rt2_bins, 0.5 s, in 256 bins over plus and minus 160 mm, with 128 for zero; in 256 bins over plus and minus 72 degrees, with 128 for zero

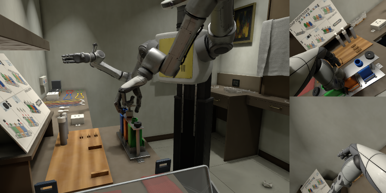R 411 -561 375, 76 65 -3, 65 -76 -9, 104, tips 9 -10 133, 25 112 135, 7 113 135, -11 113 131. L 502 22 152, 0 0 -100, -86 51 0, 44, tips 14 -21 134, 26 -81 136, 7 -80 136, -11 -43 71. Base. Camera 1033 573 361, -74 -65 -20, -66 75 -1

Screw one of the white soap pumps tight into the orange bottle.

0 128 128 128 128 128 128 0 128 128 128 128 128 128 128 128 128 128 128 128 128 129 128 128 128 128 229 130 121 128 128 138 127 128 137 127 128 128 128 128 128 128
